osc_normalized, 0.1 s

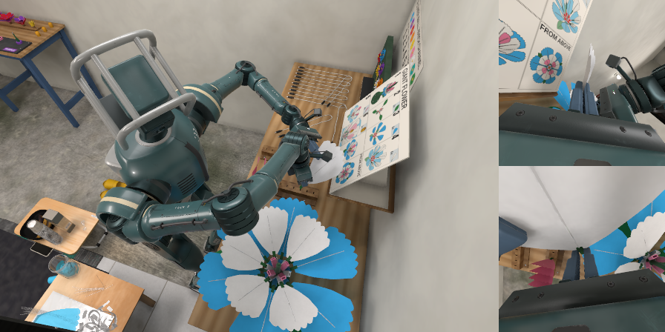R 463 111 1070, 22 7 -97, 41 -91 3, 9. L 494 175 1145, 61 -79 0, -65 -51 56, 1. Base. Camera 453 -434 1877, -19 56 -81, 96 28 -3

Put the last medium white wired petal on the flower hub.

[0.000, 0.000, 0.000, 0.000, 0.000, 0.000, 1.00, 0.000, 0.000, 0.000, 0.000, 0.000, 0.000, 0.69, 0.000, 0.000, 0.000]
